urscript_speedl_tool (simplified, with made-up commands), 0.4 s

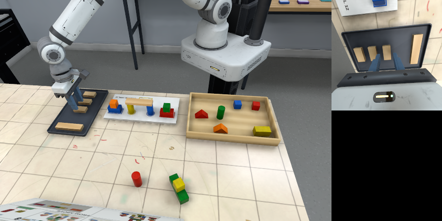R -369 520 578, 0 100 1, -15 1 -99, 36. Base. Camera 566, -3 71 71, 100 4 0

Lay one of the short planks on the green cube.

speedl(in_tool([0.000, 0.001, 0.043, 0.00, 0.00, 0.00]), a=5)
rq_move(172)
set_base([0.000, 0.000, 0.000])
